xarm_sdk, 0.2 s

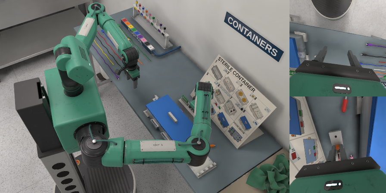R 660 -59 42, 1 0 -100, -98 -21 -1, 14. L 372 232 108, 0 0 -100, -21 98 0, 70. Base. Camera 83 -794 1274, 21 60 -77, 94 -34 0
right.set_servo_cartesian([660.2, -59.4, 42.3, -179.6, -0.1, -78.0])
right.set_gripper_position(106)
left.set_servo_cartesian([372.0, 232.1, 107.5, 179.9, 0.0, -168.1])
left.set_gripper_position(539)
base.move(0.0, 0.0, 0.0)

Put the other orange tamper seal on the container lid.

right.set_servo_cartesian([660.0, -59.3, 56.3, -179.6, 0.0, -78.0])
right.set_gripper_position(0)
left.set_servo_cartesian([372.0, 232.0, 107.5, 179.9, 0.0, -168.1])
base.move(0.1, 0.1, 0.0)
